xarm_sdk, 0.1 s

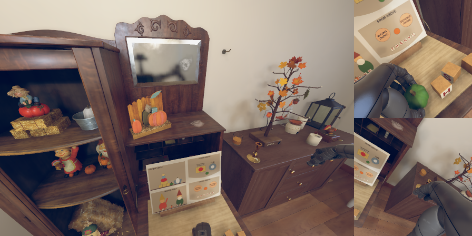R 312 -398 487, 0 0 -100, 99 14 0, 96, tips 15 -12 123, 21 106 124, 4 106 125, -13 107 122, -28 104 102. L 305 -119 66, 2 -26 -97, -100 -7 0, 43, tips 15 -17 124, 21 -75 125, 4 -74 125, -12 -68 122, -27 -70 109. Base. Camera 81 3 768, 89 6 -44, 7 -100 0
right.set_servo_cartesian([312.4, -398.5, 486.8, 180.0, -0.2, 97.8])
right.set_gripper_position(850)
right.move_thumb(14.9, -12.1, 123.1)
right.move_index(21.1, 105.7, 124.2)
right.move_middle(4.0, 106.3, 125.3)
right.move_ring(-12.5, 106.7, 121.6)
right.move_little(-28.1, 104.4, 102.2)
left.set_servo_cartesian([304.9, -119.3, 66.0, 179.8, -15.1, -85.8])
left.set_gripper_position(377)
left.move_thumb(15.4, -17.1, 124.3)
left.move_index(20.7, -75.4, 125.3)
left.move_middle(3.9, -73.9, 125.0)
left.move_ring(-12.3, -68.2, 121.6)
left.move_little(-27.2, -70.2, 109.3)
base.move(0.0, 0.0, 0.0)

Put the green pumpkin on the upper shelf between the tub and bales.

right.set_servo_cartesian([312.2, -398.4, 486.9, 180.1, -0.2, 97.8])
left.set_servo_cartesian([306.0, -116.3, 75.6, 180.4, -16.1, -86.0])
left.set_gripper_position(248)
left.move_thumb(16.3, -31.2, 122.2)
left.move_index(20.7, -65.7, 123.9)
left.move_middle(4.1, -69.9, 124.0)
left.move_little(-27.3, -70.5, 109.3)
base.move(-0.1, 0.0, 0.0)
